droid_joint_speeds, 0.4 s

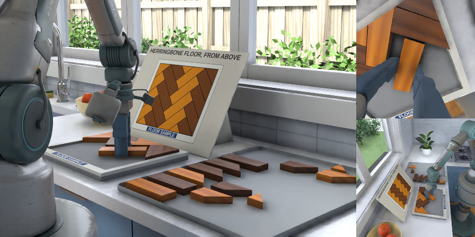R joints -46 29 111 0 40 -101, 380 362 30, 0 -1 -100, -53 -85 1, 39. Torso joints 196. Base. Camera -115 -853 379, 47 86 -20, 88 -48 -1

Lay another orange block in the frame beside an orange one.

[0.00, 0.01, -0.01, 0.00, 0.00, 0.00, 0.46, 0.000, 0.000, 0.000, 0.000]
